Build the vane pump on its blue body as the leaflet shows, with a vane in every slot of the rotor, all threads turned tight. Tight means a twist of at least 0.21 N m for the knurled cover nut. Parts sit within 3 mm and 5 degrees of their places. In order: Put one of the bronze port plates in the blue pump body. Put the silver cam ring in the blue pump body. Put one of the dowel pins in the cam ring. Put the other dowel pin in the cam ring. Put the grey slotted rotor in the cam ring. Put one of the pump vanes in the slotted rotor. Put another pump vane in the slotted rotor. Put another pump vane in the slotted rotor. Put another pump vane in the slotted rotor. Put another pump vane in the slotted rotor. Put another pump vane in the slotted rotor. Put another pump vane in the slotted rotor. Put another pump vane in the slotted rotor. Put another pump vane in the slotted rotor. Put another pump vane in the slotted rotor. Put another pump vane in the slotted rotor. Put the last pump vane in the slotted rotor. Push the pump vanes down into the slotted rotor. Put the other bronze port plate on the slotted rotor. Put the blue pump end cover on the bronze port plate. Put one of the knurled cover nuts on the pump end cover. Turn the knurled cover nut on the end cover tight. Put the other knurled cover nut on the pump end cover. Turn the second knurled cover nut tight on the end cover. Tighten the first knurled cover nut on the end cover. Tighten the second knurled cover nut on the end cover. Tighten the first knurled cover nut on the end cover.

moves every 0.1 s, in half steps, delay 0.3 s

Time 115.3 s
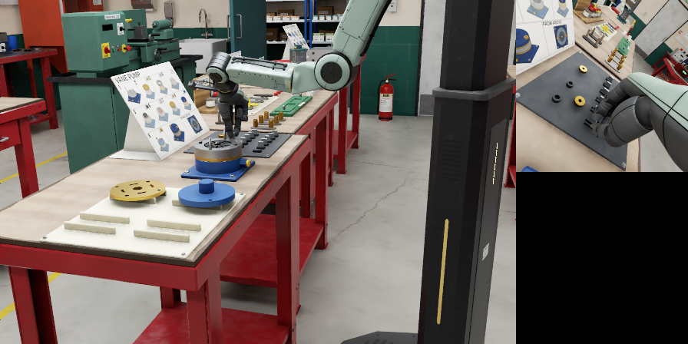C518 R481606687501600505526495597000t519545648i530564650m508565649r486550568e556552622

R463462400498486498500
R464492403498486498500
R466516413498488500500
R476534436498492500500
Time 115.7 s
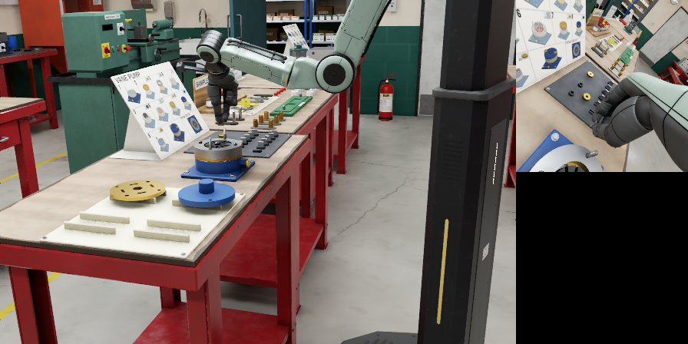C518 R474592670501600505517495598000t519545648i530564650m508565649r486552567e555552616

R485538460498494500500
R494530481
R499520494
hold
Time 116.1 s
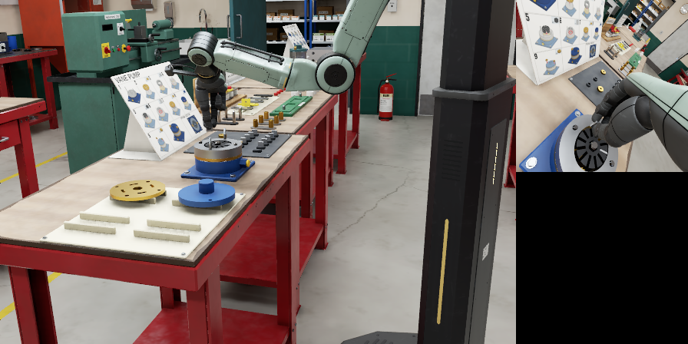C518 R467592649501600505507495600000t519545648i530564650m508565649r486552567e553552610

R500502502
hold
hold
R500504500
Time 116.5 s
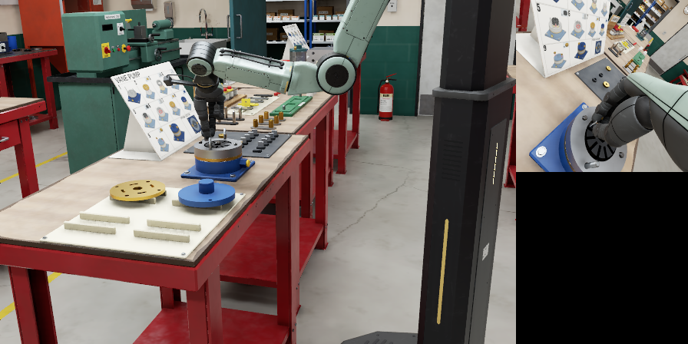C518 R466597646501600504506495600000t519545648i530564650m508565649r486552567e553552610

R500508500
R500512500500498500500
R500514500t500509497m500496499
R502512500
R500508500
